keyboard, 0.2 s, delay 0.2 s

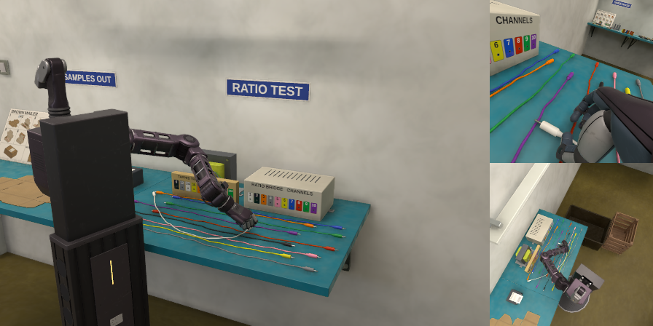R 8 698 1468, 18 90 40, 91 0 -41, 9, tips 15 24 91, 15 55 91, 6 36 62, -8 34 55, -18 33 50. Base. Camera 724, 0 30 95, 100 0 0

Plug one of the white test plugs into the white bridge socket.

> d1 f11 w2
